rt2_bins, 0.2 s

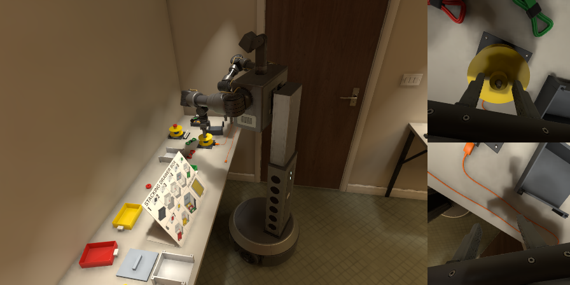R 405 -196 143, 0 0 -100, 93 -36 0, 60. L 508 -15 91, 0 0 -100, 50 -86 0, 48. Base. Camera -529 1244 1068, 51 -67 -54, -82 -56 -8

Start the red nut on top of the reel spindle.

0 128 128 128 128 128 128 116 129 140 151 129 128 128 135 128 128 128
